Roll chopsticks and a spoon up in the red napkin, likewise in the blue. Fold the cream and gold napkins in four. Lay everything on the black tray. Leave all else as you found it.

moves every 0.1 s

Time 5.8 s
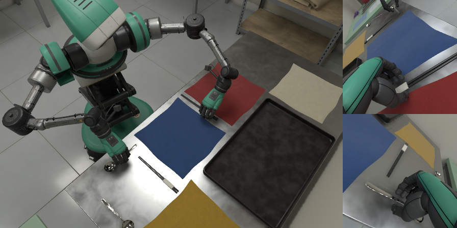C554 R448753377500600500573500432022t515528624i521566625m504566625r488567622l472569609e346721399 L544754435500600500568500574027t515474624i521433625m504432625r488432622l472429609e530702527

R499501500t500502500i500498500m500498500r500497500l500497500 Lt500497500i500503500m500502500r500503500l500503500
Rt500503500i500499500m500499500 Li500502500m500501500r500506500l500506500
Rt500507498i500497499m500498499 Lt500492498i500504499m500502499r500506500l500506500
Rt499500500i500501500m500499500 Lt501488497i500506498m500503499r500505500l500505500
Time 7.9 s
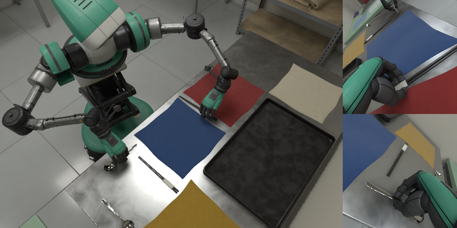C554 R448753377500600500573500432005t515538624i521558625m504558625r488557621l472560609e346721399 L544755435500600500568500574013t516466623i521437625m504437625r488439622l472439609e530702527

hold
Rt501505498i500498499m500499499r500497500l500497500
Ri500497499m500499500r500499499
Rt500503499r500498499
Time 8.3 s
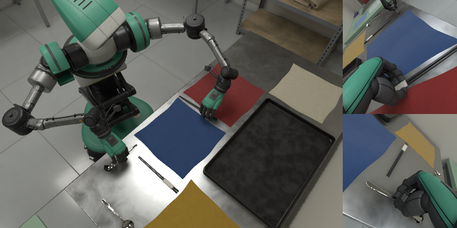C554 R448753377500600500573500432001t516541623i521557624m504558625r488556621l472556609e346721399 L544755435500600500568500574013t516466623i521437625m504437625r488439622l472439609e530702527

hold
Rr500499500
hold
hold
hold
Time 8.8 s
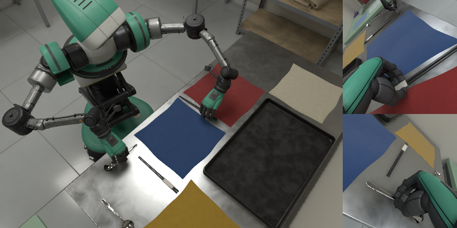C554 R448753377500600500573500432001t515541623i521556624m504558625r488556622l472556609e346721399 L544755435500600500568500574013t516466623i521437625m504437625r488439622l472439609e530702527

R500498500t500502500r500498499 L500498500
R500496500 L500496500
R500494500t500503500i500499500r500499500 L500493500
R500492501t500503499m500499500l501499500 L500491500
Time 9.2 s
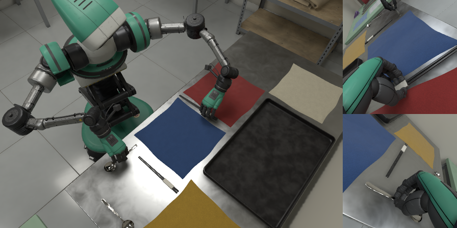C554 R448751377500600500573500432000t515543623i521556624m504558625r488554621l472556609e346721399 L544753434500600500567500574013t516466623i521437625m504437625r488439622l472439609e530702527

R500490501t500504499i499498500m500498500 L500490501
R500489500t500497502i500501501r500498500l500498500 L500488501
R500487500t500499502i500497501m500496501r500496500l500498500 L500486500
R500485500t500500501i500496500m500496500r500497500l500498500 L500485500
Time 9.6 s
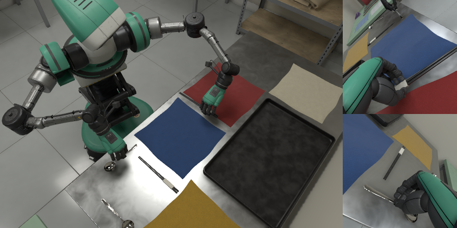C554 R448746377500600500573500432000t515542625i521555626m504554626r488552622l472554609e347720398 L544748435500600500568500574013t516466623i521437625m504437625r488439622l472439609e530700527

R500484500i500495500m500495500e502491498 L500483500
R500486500t500504499i500497499m500499500 L500485500
Rt501509497i500495498m500499499 L500492500
Rt500506498i500497498m500500499
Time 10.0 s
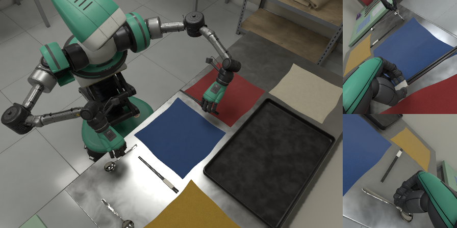C554 R448742377500600500573500432000t515544624i521553626m504552625r488551621l472553609e348717398 L544743434500600500567500574013t516466623i521437625m504437625r488439622l472439609e530699526

hold
Rt501504499i499497499
R499503500498500502500t501500499i499499499m500501500r500502500l500502500
R498507499497500503500t500496500i500501500m500503500r500504500l500505500
R498508499497500503500t500491500i500505500m500507500r500508500l500506500
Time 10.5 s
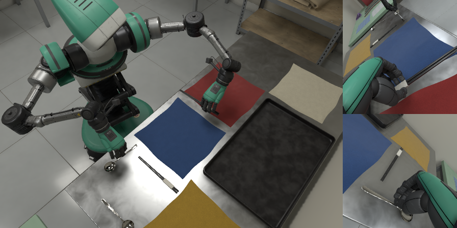C554 R448743376498600497573500432000t515542624i521554625m504553625r488553621l473555609e348717398 L544743434500600500567500574013t516466623i521437625m504437625r488439622l472439609e530699526

R498508499497500503500t500494500i500503500m500504500r500505500
R499508500497500503500t500492500i500507500m500507500r500507500l500507500
R499507500497500502500t500496500i500504500m500503500r500503500l500505500
R499507499t500493500i500506500m500506500r500506500l500507500
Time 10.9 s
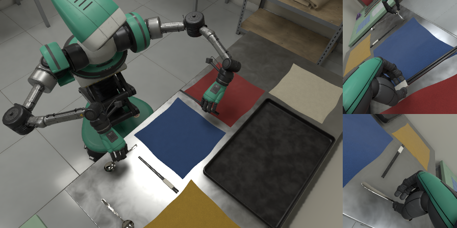C554 R447747376494600493573500432012t515534624i521561625m504561625r488561621l472563609e349718398 L544743434500600500567500574013t516466623i521437625m504437625r488439622l472439609e530699526

R499507499499500501500i500504500
R499507500
R500507500
R500508500
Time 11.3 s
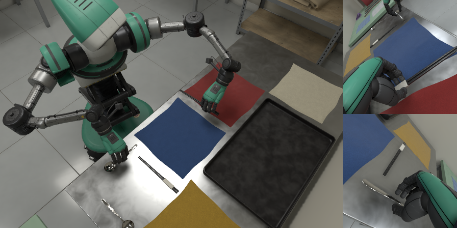C554 R447750376493599492574500432021t515529624i521564625m504565625r488565621l472567609e348719398 L544743434500600500567500574013t516466623i521437625m504437625r488439622l472439609e530699526

R499508500
R499507500
R500506500
R500504500
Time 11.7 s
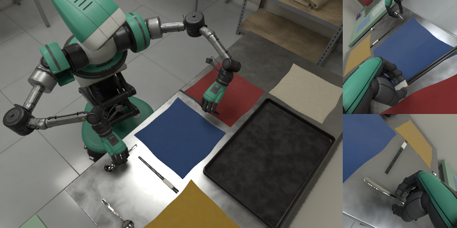C554 R447753375493599492574500432021t515529624i521565625m504565625r488565621l472567609e348720398 L544743434500600500567500574013t516466623i521437625m504437625r488439622l472439609e530699526

R500502500
hold
Ri500499500r500499500l500499500
Rt501501500r500498500l500498500
Rt501506499i500497499
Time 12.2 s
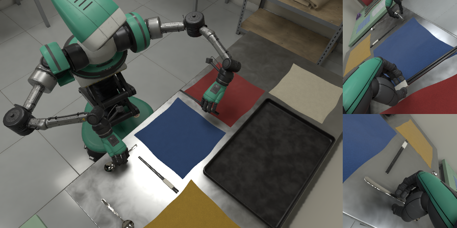C554 R447754375493599492573500432020t515529624i521564625m504565625r488564621l472566609e348721398 L544743434500600500567500574013t516466623i521437625m504437625r488439622l472439609e530699526

Rt500502500i500499500m500498500
Rt500501500i500499500m500500501
Rt500497501i500501501
Rt500499500i499500500r500498500l500498500
Rt500505499i500497499m500498499
Rt500502501i500497500m500496500
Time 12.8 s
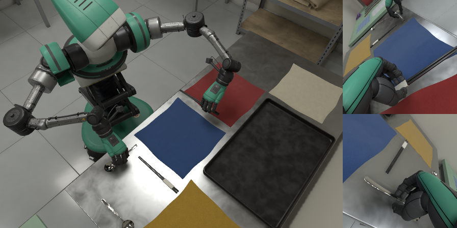C554 R447754375493599492573500432014t515533623i521561625m504563625r488561621l472564609e348721398 L544743434500600500567500574013t516466623i521437625m504437625r488439622l472439609e530699526

Rt500501500i500499500m500499500
Rt500498500i500501500m500499500
Rt499500500i500501500m500499500
Rt500499500l500499500
Rt500501500r500498500l500498500
Rt501505499i500497499m500498499l500498500
Rt500502500i500497500m500498500
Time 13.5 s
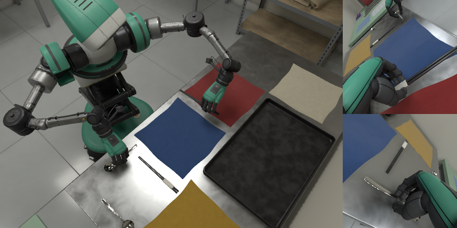C554 R447754375493599492573500432012t515534624i521561625m504561625r488560621l472562609e348721398 L544743434500600500567500574013t516466623i521437625m504437625r488439622l472439609e530699526

Rt500501500i500499500m500499500
Rt500498501i500502501
Rt500499500i500501500
Rt500504499i500497500m500498500
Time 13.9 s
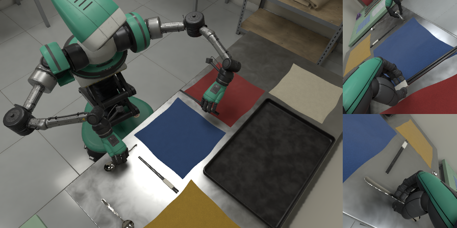C554 R447754375493599492573500432011t515534624i521561625m504559625r488559621l472561609e348721398 L544743434500600500567500574013t516466623i521437625m504437625r488439622l472439609e530699526

Rt500502500r500499500l500499500
Ri500499500m500499500r500498500l500498500
Rt500498501i500499500r500500501l500499500
Rt500499500r500499500l500499500
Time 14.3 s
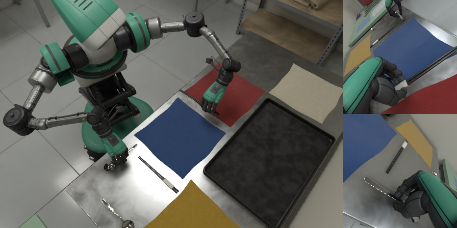C554 R447754375493599492573500432007t515535624i521558625m504558625r488558622l472560609e348721398 L544743434500600500567500574013t516466623i521437625m504437625r488439622l472439609e530699526

Rt500505498i500497499m500498499r500499500
Rt500501500i501500500m501500500
Rt500503500i500499500m500499500r500497500l500498500
Rt501507499i500496499m500499500r500495500l500495500
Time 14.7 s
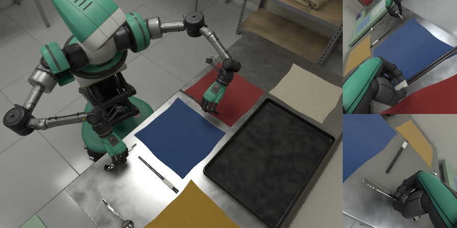C554 R447754375493599492573500432005t515537624i521557625m504557625r488557622l472559609e348721398 L544743434500600500567500574013t516466623i521437625m504437625r488439622l472439609e530699526

Rt501510497i499494498m500498499
Rm500498499r500498499
Rt500509497i499493498m500497499r500498499l501498500
Rt500508497m500498500
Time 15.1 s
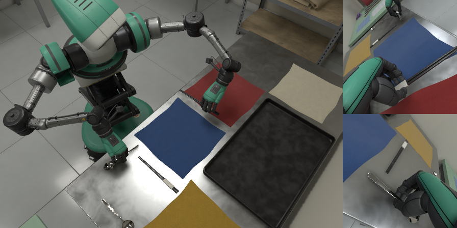C554 R447754375493599492573500432000t516540623i521556625m504555624r487554621l472554609e348721398 L544743434500600500567500574013t516466623i521437625m504437625r488439622l472439609e530699526

hold
Rl500499500
Rm500499500
hold
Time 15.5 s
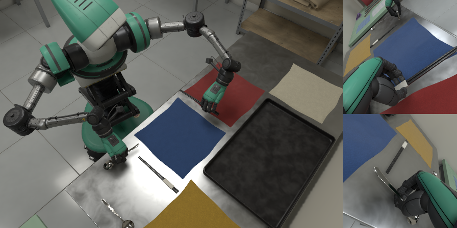C554 R447754375493599492573500432000t515543622i520553625m504554624r487552621l473553609e348721398 L544743434500600500567500574013t516466623i521437625m504437625r488439622l472439609e530699526

hold
R500497500t501505499
R500495500
R500494501l500499500
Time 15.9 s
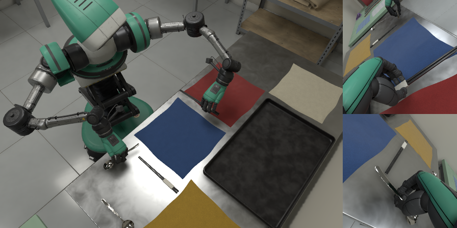C554 R447753375493599492573500432000t515543623i520553625m504553624r487552621l473553609e348720398 L544743434500600500567500574013t516466623i521437625m504437625r488439622l472439609e530699526

R500493501t501506498m500499500
R500493500
R500493500i500495499
R499493500
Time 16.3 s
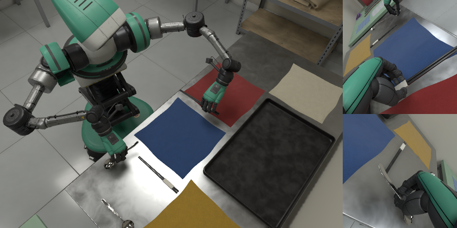C554 R447750375493599492573500432000t515543623i520554625m504553624r487552621l472552609e348720398 L544743434500600500567500574013t516466623i521437625m504437625r488439622l472439609e530699526

R499494500t501506498i500494498l500499500
R499494500t501507498
R500494501
Rt501505498i500496498
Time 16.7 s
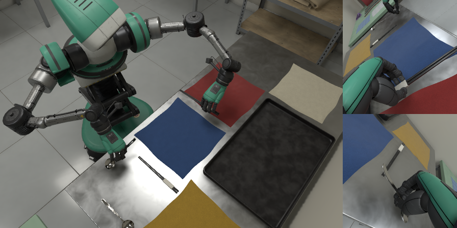C554 R447748375493599492573500432000t515544623i521553625m504553625r487552621l472551609e348719398 L544743434500600500567500574013t516466623i521437625m504437625r488439622l472439609e530699526

Rt500502499i500497499
Rt500501500
Rl500502500
R500500500
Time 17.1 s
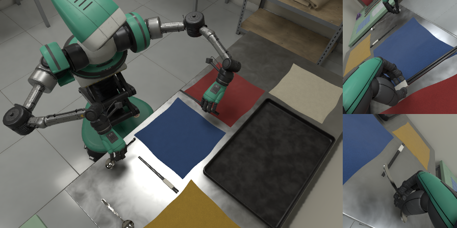C554 R447748375493599492573500432000t515543623i521553625m504553625r487552621l472551609e349719398 L544743434500600500567500574013t516466623i521437625m504437625r488439622l472439609e530699526

R500504500
R500508500
R499510500
R499510500l500497500
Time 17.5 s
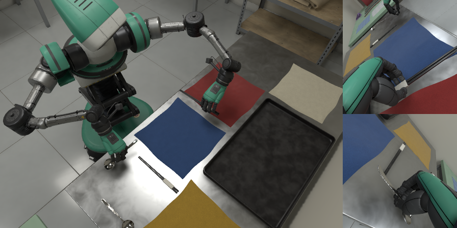C554 R447751375493599492574500432000t515542624i521553625m504552624r487552621l472553609e348720398 L544743434500600500567500574013t516466623i521437625m504437625r488439622l472439609e530699526

R500509500
R500507500t501503499
R500505501e498498500
R500503501l500503500
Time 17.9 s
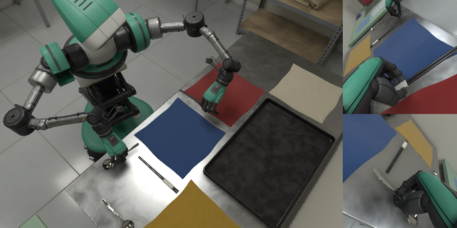C554 R447754375493599492574500432000t515543624i521553625m504552624r487552621l472550609e348721398 L544743434500600500567500574013t516466623i521437625m504437625r488439622l472439609e530699526

Rt500501499i500498499m500501500r500501500l500504500
Rt500497500i500501500m500503500r500504500l500505500
Rt500494501i500503500m500504501r500505501l500506500
Ri500503500l500506500
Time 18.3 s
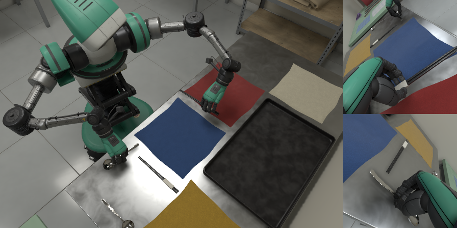C554 R447754375493599492573500432000t515540624i521554625m504555625r487556621l472555609e347720398 L544743434500600500567500574013t516466623i521437625m504437625r488439622l472439609e530699526

Rr500502500
Rt500497500i500503500m500503500r500503500l500504500
Rt500497500i500503500m500503500l500503500
hold
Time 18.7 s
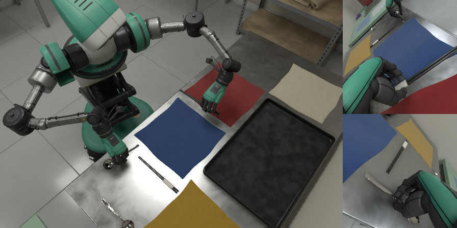C554 R447754375493599492573500432008t515535624i521558625m504558625r487559622l472561609e348720398 L544743434500600500567500574013t516466623i521437625m504437625r488439622l472439609e530699526

hold
Rt500497500i500503500m500503500r500503500l500503500
hold
hold
